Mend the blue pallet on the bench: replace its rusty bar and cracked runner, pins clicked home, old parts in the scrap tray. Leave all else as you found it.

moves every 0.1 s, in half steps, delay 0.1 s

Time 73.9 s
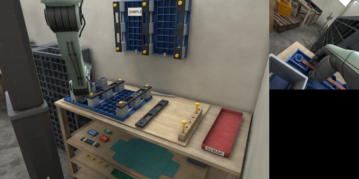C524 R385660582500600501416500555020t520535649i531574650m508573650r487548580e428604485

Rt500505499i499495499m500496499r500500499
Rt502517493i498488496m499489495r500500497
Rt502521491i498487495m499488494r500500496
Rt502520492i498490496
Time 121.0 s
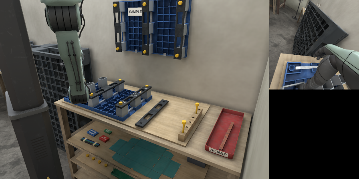C524 R391632574500600501463499593104t519494649i531618650m508617650r487548580e428609473

R506488472500536500500
R504488472498536499500
R503486474498536499500
R505486474500536500500
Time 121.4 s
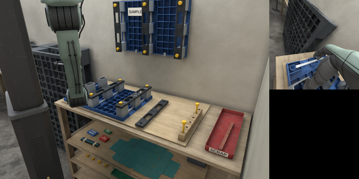C524 R392628567500600501494499600104t519494649i531618650m508617650r487548580e426611466

R506488472500536500500
R504488472498536499500
R504488472498536499500
R505488474498536499500
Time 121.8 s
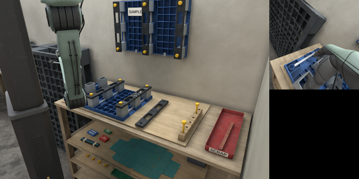C524 R393626561499600501519499598104t519494649i531618650m508617650r487548580e425612464

R505488474498536499500
R503490474499536497500
R503504475499532497500
R503522480498526499500
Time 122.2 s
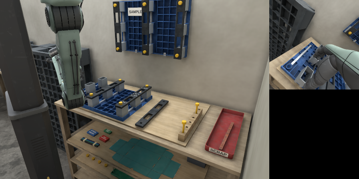C524 R394624555500600501548499588104t519494649i531618650m508617650r487548580e422612463

R502538488498516499500
R501542496500506500500
R501528498500502500500
R501510498
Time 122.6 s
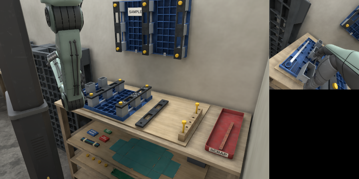C524 R395632553500600501555499583104t519494649i531618650m508617650r487548580e423612460

R500502500
hold
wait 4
R498498499
hold
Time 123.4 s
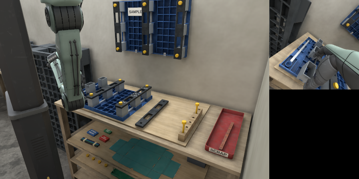C524 R395632553500600500555499584104t519494649i531618650m508617650r487548580e423613460

hold
hold
R501512503t500502500i500498500m500497500
R501524503t500506500i500495500m500494500
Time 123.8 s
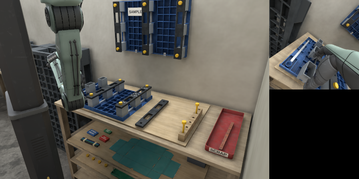C524 R395632553500600501555499584104t520494649i531618650m508617650r487548580e423612460

R500528500t500509500i500492500m500491500
R500526500t500510500i500490500m500490500
R501524498t500510500i500490500m500489500
R501522498t500510500i500490500m500489500
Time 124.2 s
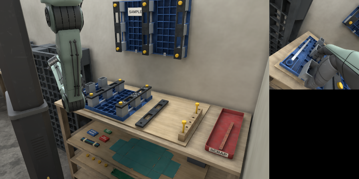C524 R395638554500600500555500584083t520505649i531607650m508607650r487548580e424613458

R500514500t500509500i500490500m500489500
Rt500509500i500490500m500489500
Rt500508500i500490500m500494500
Rt500503499i499498499m500497499
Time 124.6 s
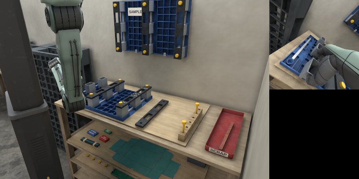C524 R395641553500600500555500584062t520514649i531595651m508594650r487548580e425613457

Rt501518497i499493498m500491497r500500497
R500498500t502533493i498486497m500484495r500500496
R500490500t502537492i499483497m499482495
R499484502t502539491i499480497m499479494r500500496
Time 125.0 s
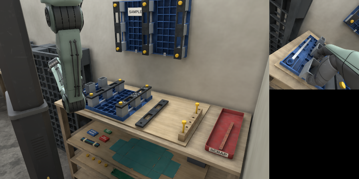C524 R395640554500600501555499584058t520516648i530594650m508594650r487548576e425613457

R490478509i499479497
R479476518r500500497
R461484537i498480497r500501497
R445494550
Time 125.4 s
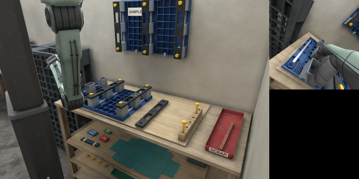C524 R390636558500600501555499584058t519516649i531593650m508593650r487549572e420611463

R441498555i498481496r500501497
R444500552
R461508537t503538492m500480495r500501497
R478516520
